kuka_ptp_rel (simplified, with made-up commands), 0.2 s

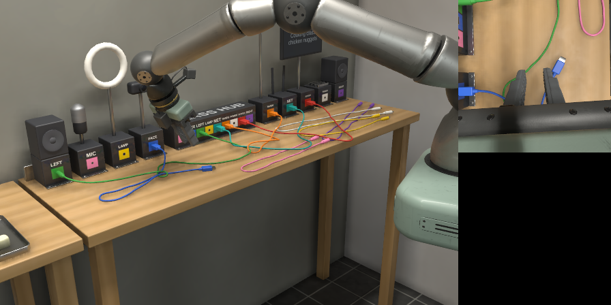R joints -22 61 -9 57 -16 78 127, 669 105 78, -12 -46 -88, -97 25 0, 24. Torso joints 502. Camera -73 1084 497, 50 -79 -35, -85 -53 -3

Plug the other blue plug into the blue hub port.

PTP_REL {A1 0.38, A2 0.97, A3 -0.61, A4 -1.33, A5 3.19, A6 3.16, A7 5.92}
